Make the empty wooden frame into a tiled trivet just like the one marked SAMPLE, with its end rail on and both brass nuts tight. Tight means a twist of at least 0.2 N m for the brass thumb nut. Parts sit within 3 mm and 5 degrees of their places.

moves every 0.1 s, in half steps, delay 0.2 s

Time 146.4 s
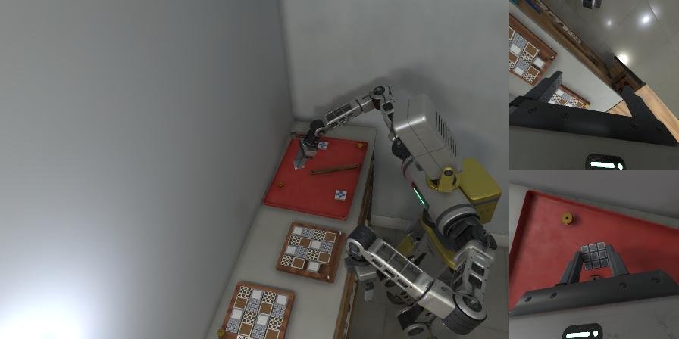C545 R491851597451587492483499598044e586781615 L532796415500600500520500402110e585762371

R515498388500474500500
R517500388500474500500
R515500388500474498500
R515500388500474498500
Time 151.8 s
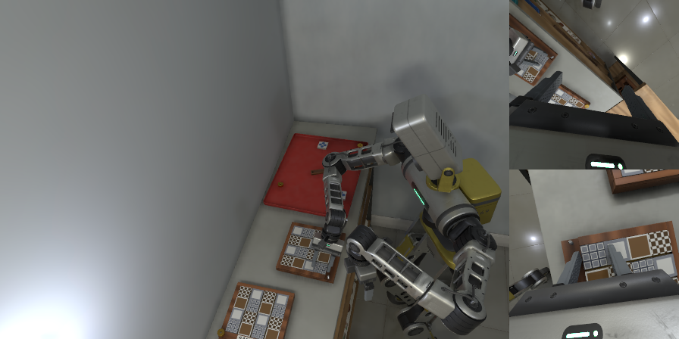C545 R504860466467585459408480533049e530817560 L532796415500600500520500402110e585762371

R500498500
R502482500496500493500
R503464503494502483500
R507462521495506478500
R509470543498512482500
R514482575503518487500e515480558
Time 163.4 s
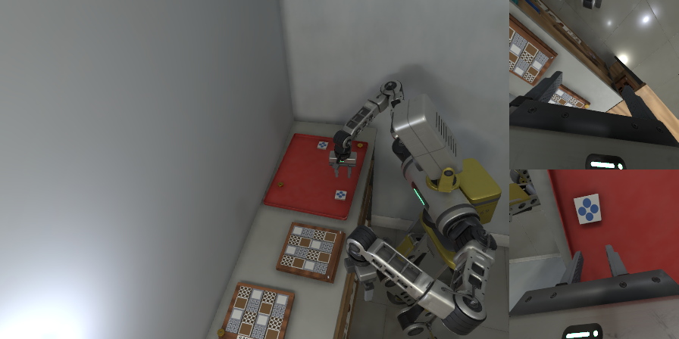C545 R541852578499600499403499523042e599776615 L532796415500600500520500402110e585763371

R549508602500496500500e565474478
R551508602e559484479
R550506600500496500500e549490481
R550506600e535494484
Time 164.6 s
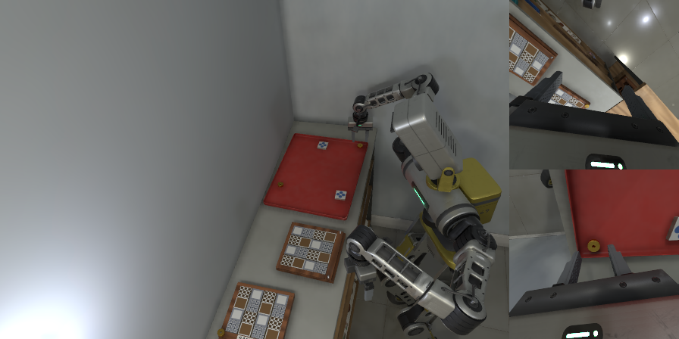C545 R568856633500600499402500517049e626767607 L532796415500600500520500402110e585762371

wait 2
R498508500500496500475
R496516501500492500460
R496522499500490500460
R496526499500492500487
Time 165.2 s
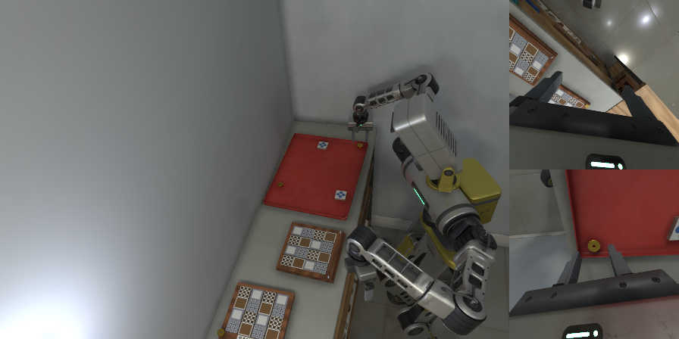C545 R568856633500600500401500516049e626768607 L532796415500600500520500402110e585762371

R498528498
R498526500
R494516499
R489506498
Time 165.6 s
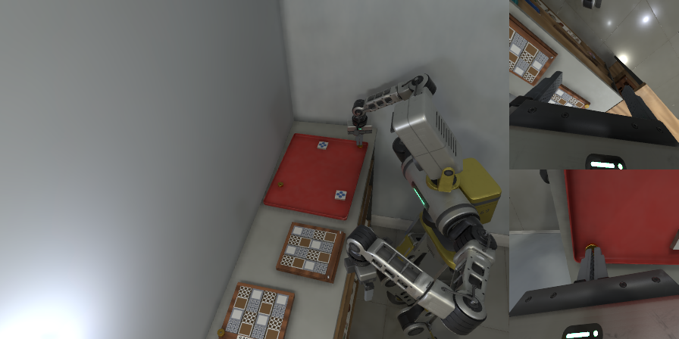C545 R567861633500600500401500511003e624769608 L532796415500600500520500402110e585762371

R484506499
R488504501500500500505
R494492499
R498476498500500500522
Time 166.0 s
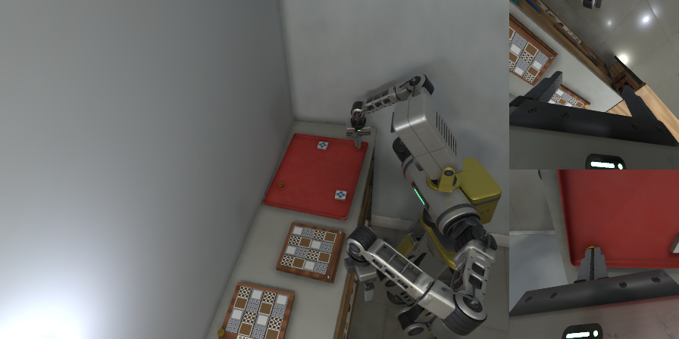C545 R565863633500600500401500511004e622770609 L532796415500600500520500402110e585762371

R504468501
R508470500500500500509e517498492
R506478501
R504486501
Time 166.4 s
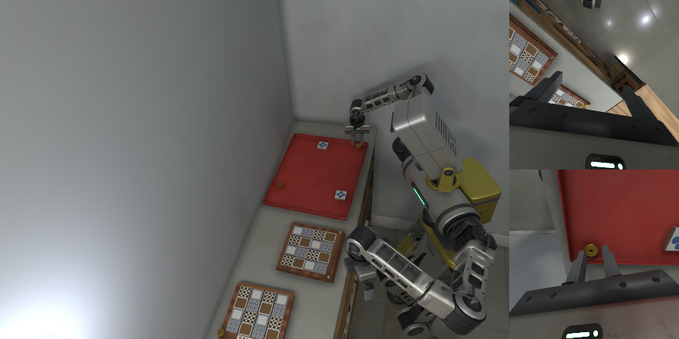C545 R564859633500600500401500511029e623769608 L532796415500600500520500402110e585762371

R502494500
hold
hold
hold
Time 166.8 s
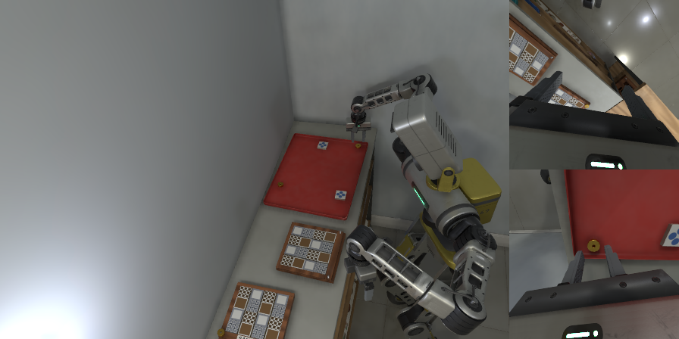C545 R565856633500600500401500511038e625768607 L532796415500600500520500402110e585762371

R500508500500492500500
R500516500500484500500
R500528500500480500500
R500536500500480500500
R502538500500488500500
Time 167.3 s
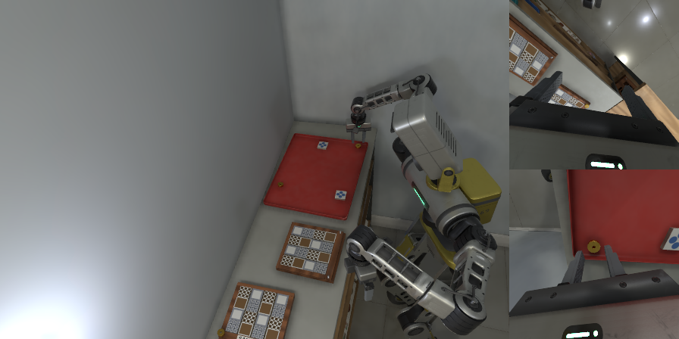C545 R566857633500600500400500505038e625769608 L532796415500600500520500402110e585762371

R500532502
R498520500
hold
R500500500
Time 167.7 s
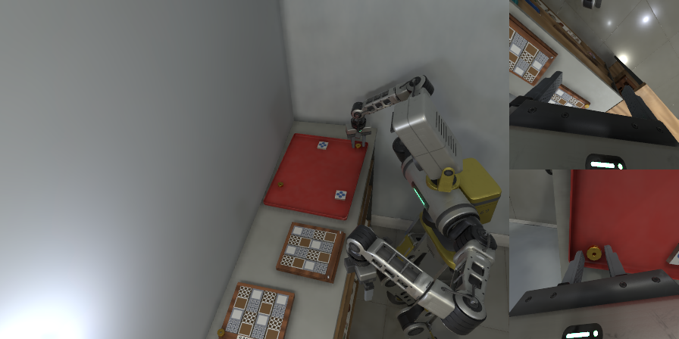C545 R566865633500600500400500496038e622771609 L532796415500600500520500402110e585762371

R502500500500500500480
hold
R500500500
hold
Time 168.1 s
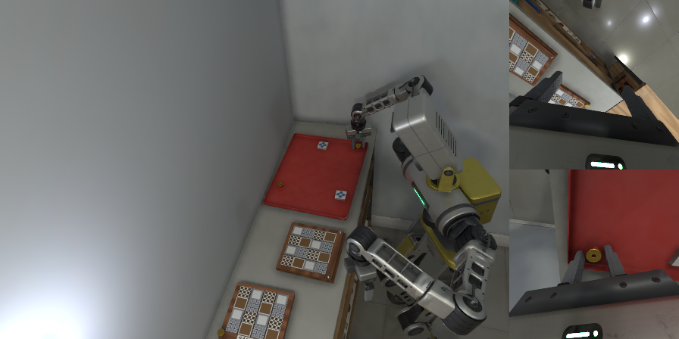C545 R566866633500600500400500496037e622771610 L532796415500600500520500402110e585762371

hold
hold
R500470498500500500490
R497442495500496500500
R489436476500486500500e520484488
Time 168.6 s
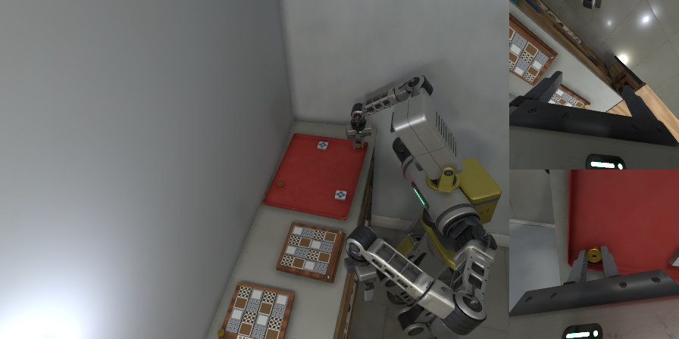C545 R566865633500600500400500496026e622771610 L532796415500600500520500402110e585762371

R475448450500474500500e510490492
R459468425500460500500e494492499
R453486408500450498500e479498509
R448494401500446500500
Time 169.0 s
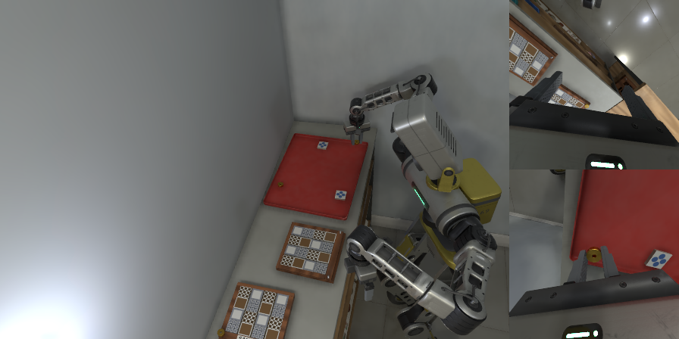C545 R562853625500600500402500483025e625768607 L532796415500600500520500402110e585762371

R445496399498446500500
R447496399498446500500
R449496398500446500500
R453496396500446500500
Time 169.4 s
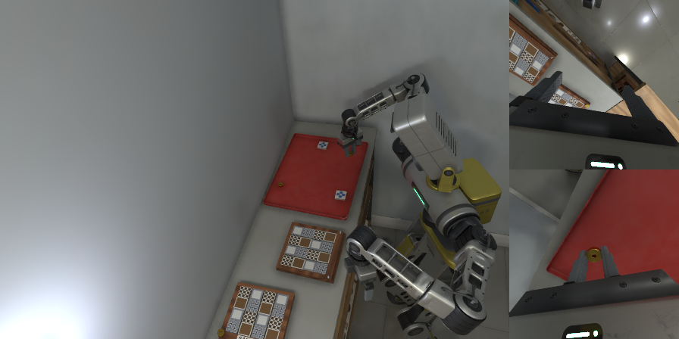C545 R551852604500600500416500446025e619768610 L532796415500600500520500402110e585762371

R457496395500444500500e425538520
R459496394498444500500e420546517
R460496392498446500500
R466498391500446500500
